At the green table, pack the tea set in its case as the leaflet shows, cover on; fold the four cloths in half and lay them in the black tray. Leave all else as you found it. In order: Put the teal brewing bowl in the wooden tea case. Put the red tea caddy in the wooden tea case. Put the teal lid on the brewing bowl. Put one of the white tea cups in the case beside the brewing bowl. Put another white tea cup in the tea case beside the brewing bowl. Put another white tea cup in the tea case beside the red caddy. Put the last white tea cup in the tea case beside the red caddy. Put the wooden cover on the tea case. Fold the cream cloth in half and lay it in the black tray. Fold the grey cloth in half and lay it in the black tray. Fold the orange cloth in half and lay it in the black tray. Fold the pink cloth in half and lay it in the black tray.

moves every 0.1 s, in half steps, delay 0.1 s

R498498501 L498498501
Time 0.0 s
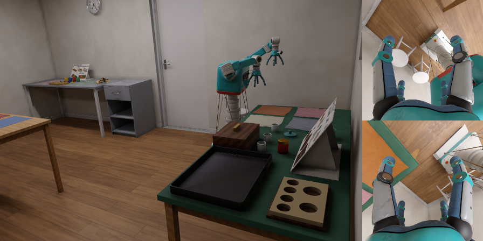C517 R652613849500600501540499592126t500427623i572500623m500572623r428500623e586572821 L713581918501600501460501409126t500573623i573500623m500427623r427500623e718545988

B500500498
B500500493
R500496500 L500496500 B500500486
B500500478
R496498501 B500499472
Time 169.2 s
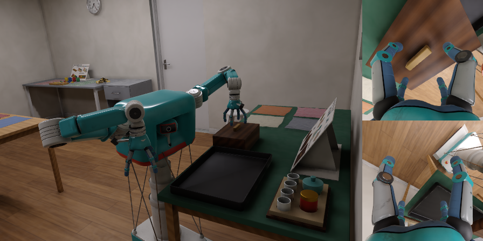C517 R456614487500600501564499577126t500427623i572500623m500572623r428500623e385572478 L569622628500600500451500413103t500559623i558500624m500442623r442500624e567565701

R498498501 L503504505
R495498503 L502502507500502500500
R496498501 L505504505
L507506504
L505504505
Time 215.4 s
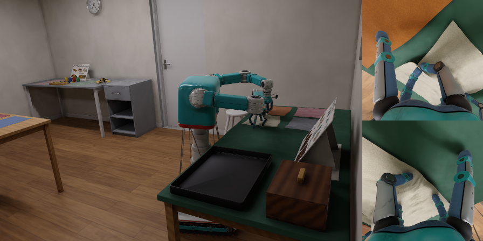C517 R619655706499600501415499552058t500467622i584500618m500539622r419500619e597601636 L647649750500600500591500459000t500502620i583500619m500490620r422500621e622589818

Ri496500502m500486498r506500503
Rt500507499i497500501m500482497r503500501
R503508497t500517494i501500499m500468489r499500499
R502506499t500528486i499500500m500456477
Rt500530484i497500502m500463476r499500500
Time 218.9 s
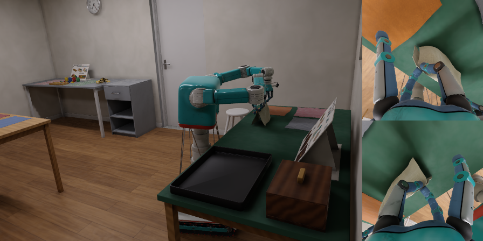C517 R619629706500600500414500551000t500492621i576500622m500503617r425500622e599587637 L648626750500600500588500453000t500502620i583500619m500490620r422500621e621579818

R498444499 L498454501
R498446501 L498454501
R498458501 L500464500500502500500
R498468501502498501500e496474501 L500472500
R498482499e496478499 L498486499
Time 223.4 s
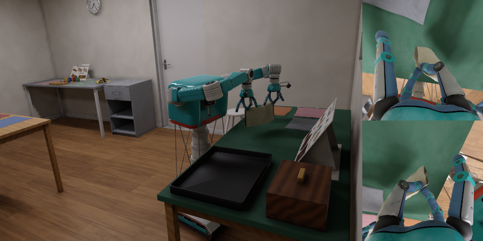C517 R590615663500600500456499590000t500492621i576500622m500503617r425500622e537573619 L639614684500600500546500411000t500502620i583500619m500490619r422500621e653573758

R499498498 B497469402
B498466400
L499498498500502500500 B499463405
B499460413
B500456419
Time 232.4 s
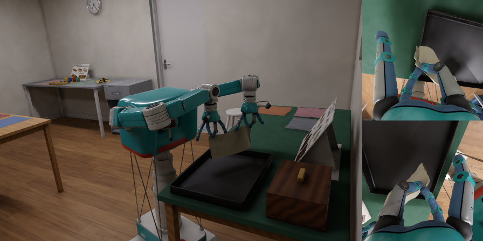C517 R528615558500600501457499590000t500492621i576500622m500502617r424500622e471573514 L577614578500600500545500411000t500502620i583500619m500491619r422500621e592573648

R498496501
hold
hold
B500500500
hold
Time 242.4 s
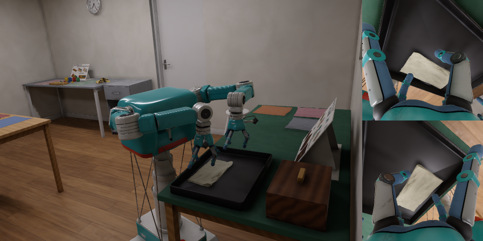C517 R517627516500600500428500569066t500460623i595500610m500540623r408500612e446577498 L556627554500600500572500431066t500540623i596500609m500461623r405500610e581576623

R499496502 B500500518
B500501523
R499496502 L499496502 B500502528
B500503533
B500504537
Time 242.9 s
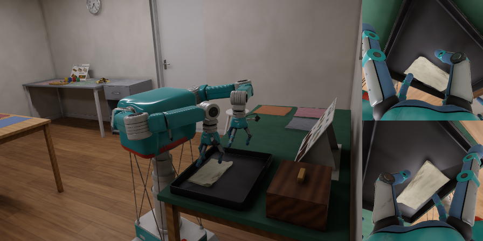C517 R525627520500600500422500563066t500460623i595500610m500540623r408500612e455577497 L561626562500600500578500437066t500540623i596500609m500461623r405500610e581576631

L499498502 B500506541
R499498502 B500507546
R501498502 B500509550
B500511553
L499498502 B499513557
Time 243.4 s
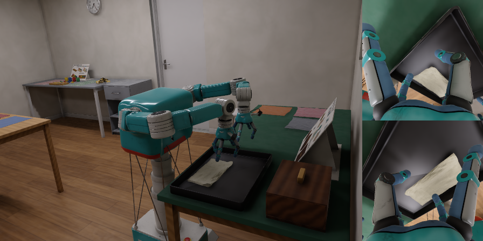C517 R543627532500600500412500548066t500460623i595500610m500540623r408500612e477577496 L571626580500600500588500452066t500540623i596500609m500461623r405500610e578576650

B499515560
B499518566
R501498502 L502498501 B500521567
L502498501 B500523570
B501526573
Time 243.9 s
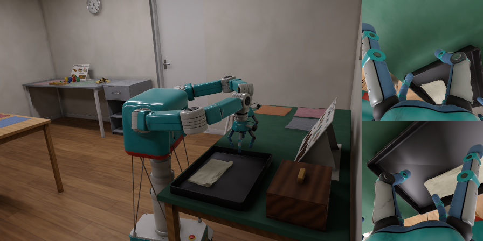C517 R565627556500600500402500522066t500460623i595500610m500540623r408500612e514577505 L579627610500600500598500478066t500540623i596500609m500461623r405500610e565576681

B502529576
B503532577
R499498502 B504534578
L499498502 B506538574
B506541568
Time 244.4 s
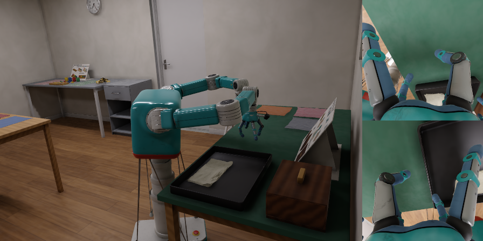C517 R582627593500600500401500488066t500460623i595500610m500540623r408500612e552577527 L578626647500600500599500512066t500540623i596500609m500461623r405500610e541576710

B506544562
B505547559
B505550559
B505553558
B504556558
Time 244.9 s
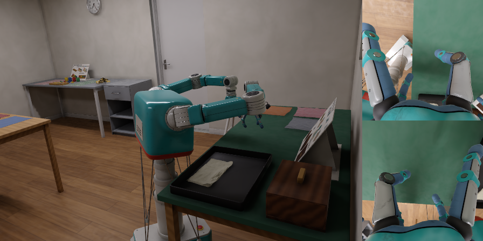C517 R589627626500600500408500460066t500460623i595500610m500540623r408500612e576577551 L569626678500600500592500539066t500540623i596500609m500461623r405500610e519576726

B504559557
B504562553
B503564551
B502567548
B502570546
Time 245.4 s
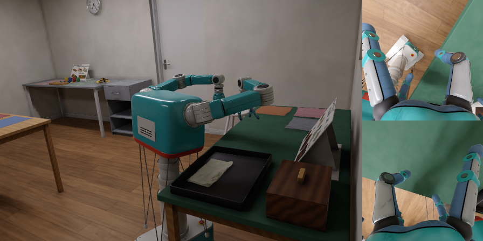C517 R587627665500600500426500433066t500460623i595500610m500540623r408500612e599577594 L551626708500600500575500567066t500540623i596500609m500461623r405500610e485576738

B502573543
B502576540
B501578536
B500580532
B500583526
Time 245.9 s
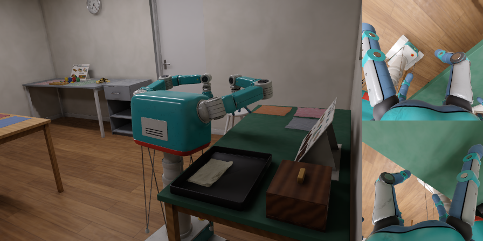C517 R579627691500600500441500419066t500460623i595500610m500540623r408500612e606577621 L535627724500600500559500581066t500540623i596500609m500461623r405500610e466576740

B500585523
B499587518
B498589513
B498591507
B497592503
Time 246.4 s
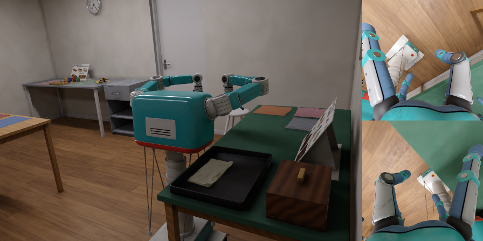C517 R569627709500600500456500410066t500460623i595500610m500540623r408500612e608577647 L521627735500600500545500590066t500540623i596500609m500461623r405500610e448576739

B497594497
B495592513
B495590533
hold
B504592519
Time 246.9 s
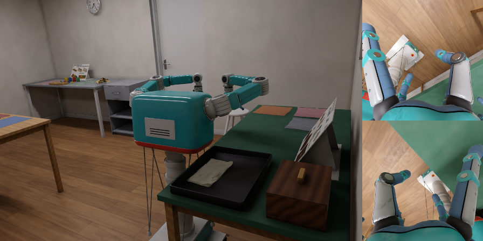C517 R566627711500600500459500409066t500460623i595500610m500540623r408500612e606577651 L516626736500600500541500591066t500540623i596500609m500461623r405500609e443576737

B515593486
L507498498 B520593477
R501496496 B526593476
B533592476
L502500501 B541591476
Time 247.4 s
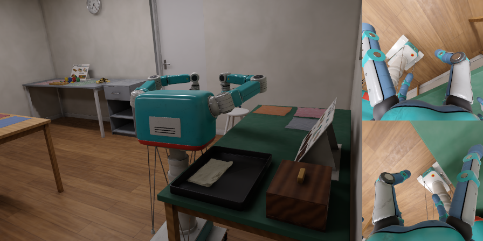C517 R570626723500600500460500408066t500460623i595500610m500540623r408500612e611577663 L520626747500600500540500592066t500540623i596500609m500461623r405500609e447576747

B548591476
L500498500 B554590476
B560589476
B565587476
B569586476
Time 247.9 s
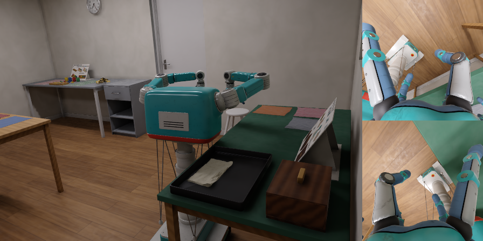C517 R582627748500600500460500408066t500460623i595500610m500540623r408500612e623577688 L532627772500600500540500592066t500540623i596500609m500461623r405500609e459576772

B573585476
B575584476
B576582476
B576581476
B577580476
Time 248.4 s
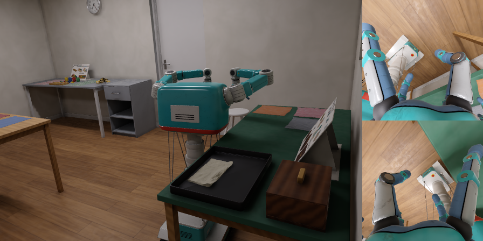C517 R596627779500600500460500408066t500460623i595500610m500540623r408500612e636577715 L547627803500600500540500592066t500540623i596500609m500461623r405500609e472576799

B576579476
B574577476
R499496496 B572576476
B569575476
B565574476
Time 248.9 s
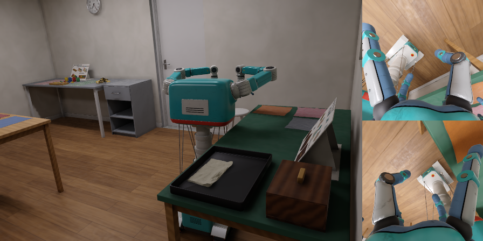C517 R613627813500600500460500408066t500460623i595500610m500540623r408500612e653577750 L563627837500600500540500592066t500540623i596500609m500461623r405500609e489576834

B560573476
B556572476
B551571476
B545571476
L499496496 B539570476
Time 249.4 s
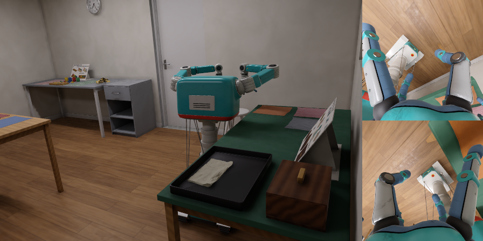C517 R626627841500600500460500408066t500460623i595500610m500540623r408500612e667577781 L576627865500600500540500592066t500540623i596500609m500461623r405500609e503576864

B532570476
B524569476
B517569476
B511569476
hold
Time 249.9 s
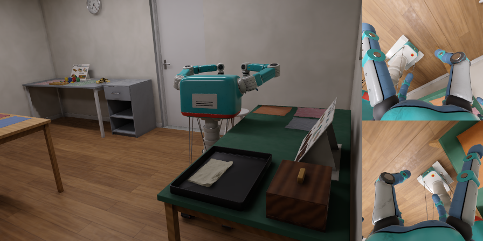C517 R630627849500600500460500408066t500460623i595500610m500540623r408500612e671577789 L580627873500600500540500592066t500540623i596500609m500461623r405500609e507576873

hold
hold
hold
R492498506 L492500506
hold
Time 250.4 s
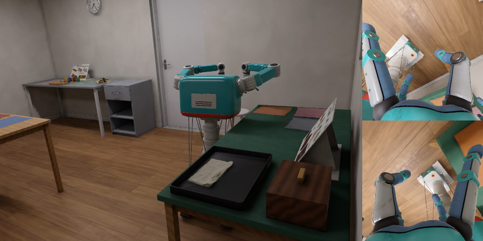C517 R629627849500600500460500408066t500460623i595500610m500540623r408500612e671577787 L580626873500600500540500592066t500540623i596500609m500461623r405500609e509576874

R506498493 L506496493
hold
hold
R497498503 L497500503 B501500500
B502501487
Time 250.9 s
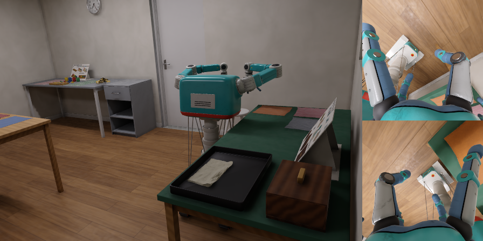C517 R635627843500600500454500411066t500460623i595500610m500540623r408500612e672577780 L587627871500600500547500588066t500540623i596500609m500461623r405500609e514576876

B502500484
B502500483
L496496499 B502500472
R503496497 B502499466
L501496496 B503497463
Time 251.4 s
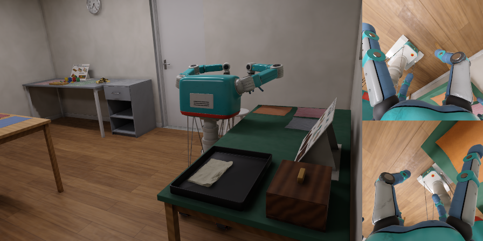C517 R642627836500600500447500415066t500460623i595500610m500540623r408500612e673577771 L596627867500600500554500584066t500540623i596500609m500461623r405500609e524576879

B503496459
R501498498 B503494453
L501498498500502500500 B503492450
L501498498 B503490446
B503488443
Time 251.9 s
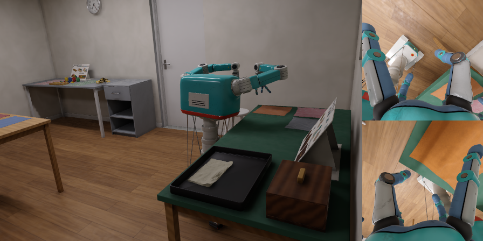C517 R653627821500600500433500426066t500460623i595500610m500540623r408500612e673577753 L613626859500600500568500574066t500540623i596500609m500461623r405500609e541576882

R501498498500502500500 B504486440
B505483437
B505481433
L502498499 B506478431
B508475426
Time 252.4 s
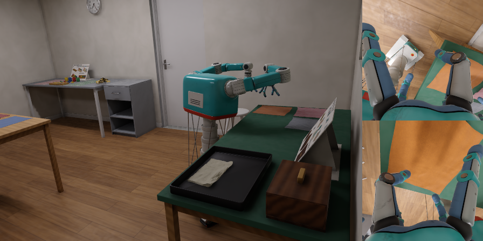C517 R664627794500600500416500446066t500460623i595500610m500540623r408500612e667577724 L636627841500600500584500554066t500540623i596500609m500461623r405500609e572576882

B509472429
B509469439
B508466441
B508463443
B507460441
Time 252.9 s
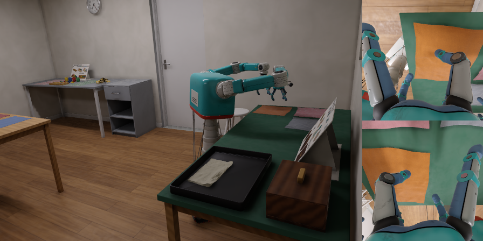C517 R671627757500600500403500477066t500460623i595500610m500540623r408500612e650577690 L660626810500600500597500523066t500540623i596500609m500461623r405500609e613576871

B507457441
B507454445
B507451446
R501498498 B506449449
B505446453
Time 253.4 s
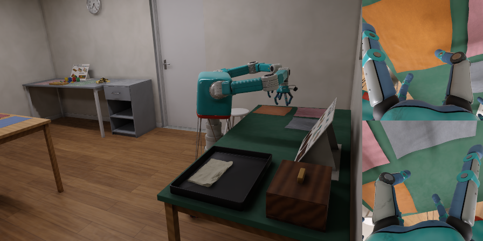C517 R668627723500600500400500507066t500460623i595500610m500540623r408500612e628577666 L674627778500600500600500492066t500540623i596500609m500461623r405500609e646576849

B505443456
B504440460
B503438465
B503435469
B502433475
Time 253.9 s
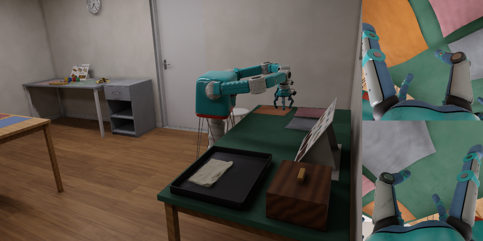C517 R659627698500600500405500531066t500460623i595500610m500540623r408500612e605577652 L678627750500600500595500469066t500540623i596500609m500461623r405500609e669576825

B501431481
R499498502 B500429486
B500427492
B499426498
B497425505
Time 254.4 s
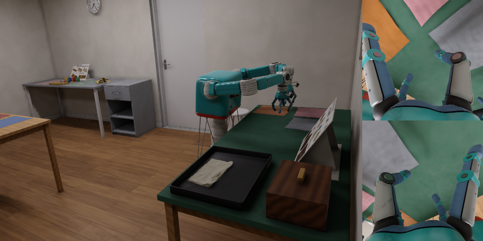C517 R652627684500600500410500544066t500460623i595500610m500540623r408500612e591577646 L678627733500600500590500456066t500540623i596500609m500461623r405500609e680576807

R497496503500498500500 L497496503 B496424510
B496425499
B502427477
B517426490
B525427517
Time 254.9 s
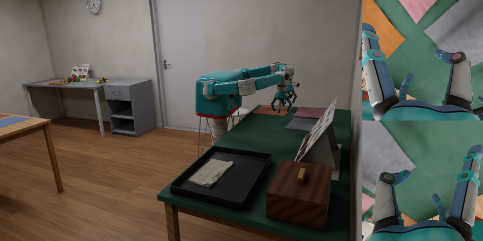C517 R651626680500600500411500546066t500460623i595500610m500540623r408500612e589576644 L677626728501600500588500453066t500540623i596500609m500461623r405500609e683576803

R510498509 L510502509499498502500 B518428523
hold
hold
hold
hold
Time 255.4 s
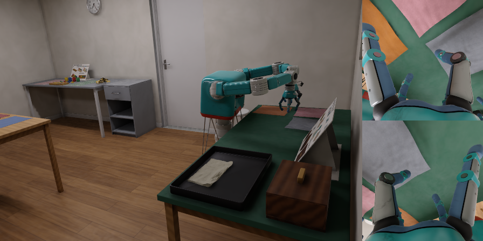C517 R663626686500600500407500538066t500460623i595500610m500540623r408500612e605577642 L686626736500600499592500462066t500540623i596500609m500461623r405500609e686576808

R502506484 L502502486
L501498498
hold
R498496506 L498496506
hold
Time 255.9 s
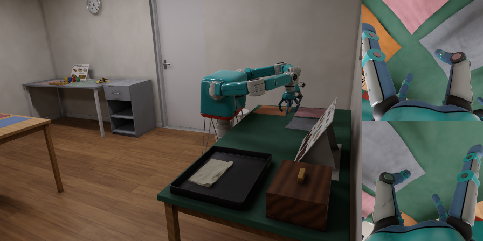C517 R664627684500600500408500538066t500460623i595500610m500540623r408500612e605577641 L687627734500600500592500461066t500540623i596500609m500461623r405500609e686576806

hold
R497498497 L499496498 B501500499
B501498508
B498498483
L492496498 B497498458
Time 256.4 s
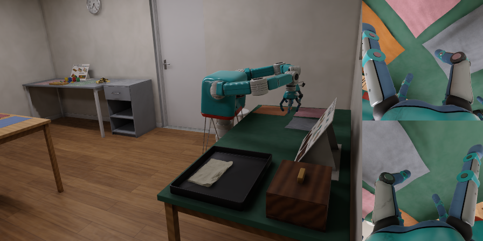C517 R664627682499600500409499541066t500460623i595500610m500540623r408500612e604577641 L688627731499600500591501459066t500540623i596500609m500461623r405500609e687576805

R489494495 B497496465
B498494480
R503498505 L505500503
hold
hold
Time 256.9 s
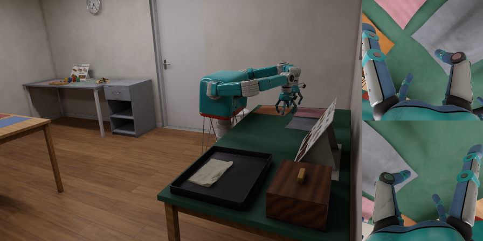C517 R655627675500600500413500549066t500460623i595500610m500540623r408500612e591577640 L683627722500600500587500451066t500540623i596500609m500461623r405500609e691576795

hold
hold
R498498499
hold
hold
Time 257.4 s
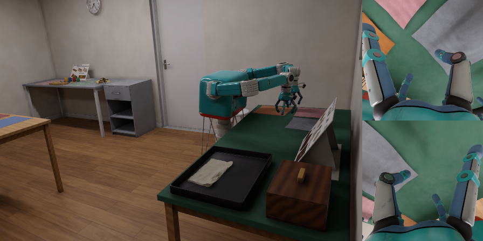C517 R655627675500600500413500549066t500460623i595500610m500540623r408500612e591577640 L683627722500600500587500451066t500540623i596500609m500461623r405500609e691576795

R515498500 L515498498 B500500500
R532500502 L536500497
R549508502500502500500 L553506495500502500500
R558514499 L564512492
R561520495 L567518488
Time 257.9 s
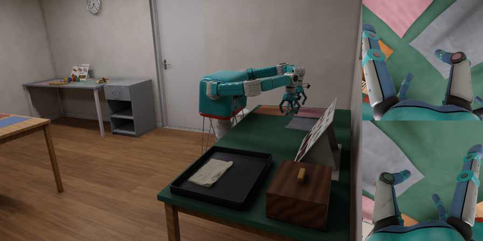C517 R663628675499600500413499549066t500460623i595500610m500540623r408500612e596578643 L692628721500600500587501450066t500540623i596500609m500461623r405500609e691577794

R559524495499502498500 L564524486498502499500
R556530492499504498500 L560532484
R549536486 L556536483499502498500
R541544484 L548544481
R535548484 L540550481
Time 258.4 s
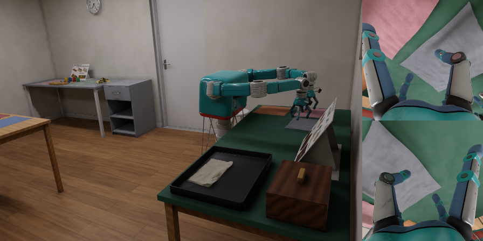C517 R679638672500600500414500551066t500460623i595500610m500540623r408500612e607583654 L709637716500600500586500449066t500540623i596500609m500461623r405500609e688583787

R522542487 L526544486
R513530491 L515532489
R503512495 L505516495
R500502500
hold
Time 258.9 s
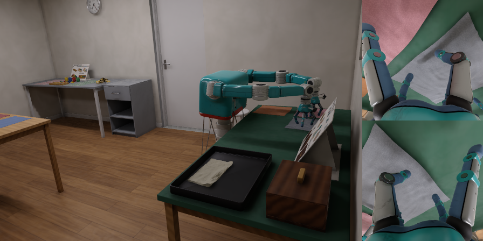C517 R683647669500600500414500551066t500460623i595500610m500540623r408500612e611589659 L715647713500600500586500449066t500540623i596500609m500461623r405500609e684589780

hold
R498502499500504500500 L498502499500502500500
R499510498500506500500 L498510499500504500500
R499518498500506500500 L496516501500506500500
R499522498500508500500 L496520501500508500500
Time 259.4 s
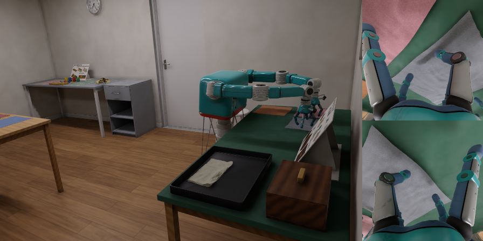C517 R684649669500600500416500554066t500460623i595500610m500540623r408500612e611589659 L715649713500600500585500447066t500540623i596500609m500461623r405500609e684590779

R499522498500506500500 L498524501501508498500
R500522500500504500500 L498524499
R500518500 L498518499500502500500
R498512501 L499512502
R498504501
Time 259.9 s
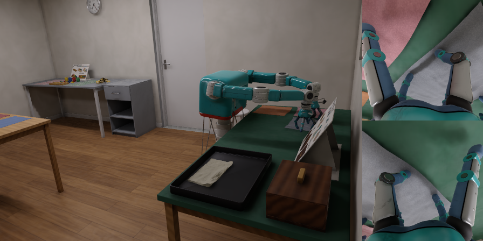C517 R684655669500600500418500557066t500460623i595500610m500540623r408500612e612593660 L714655713500600500582500443066t500540623i596500609m500461623r405500609e683594779

hold
hold
Rt500505500m500495500 L499500502t500495500m500505500
R500502500 L500502500
Rt500505500 Lt500495500
